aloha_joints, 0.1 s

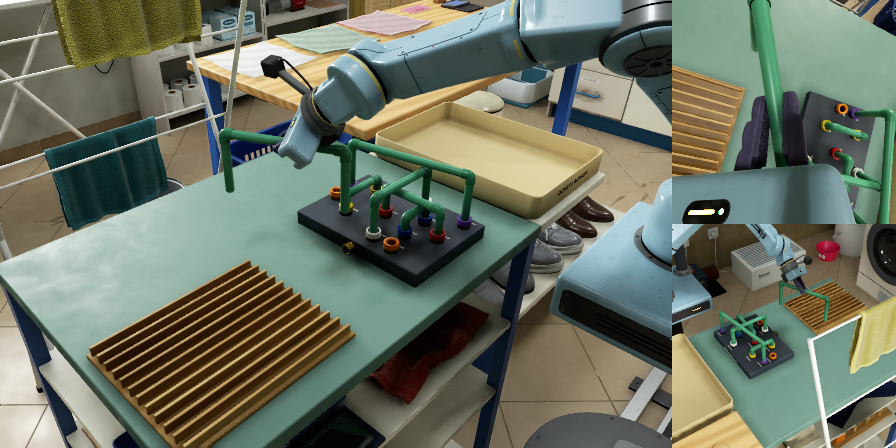R joints -86 51 -62 95 32 18 161, 557 427 237, 76 8 -65, 41 -83 37, 13. Torso joints 524. Camera -71 953 612, 59 -60 -54, -71 -70 0
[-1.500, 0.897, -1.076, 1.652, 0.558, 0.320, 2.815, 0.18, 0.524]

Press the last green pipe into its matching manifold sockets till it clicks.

[-1.577, 1.010, -1.263, 1.671, 0.621, 0.464, 2.849, 0.00, 0.524]
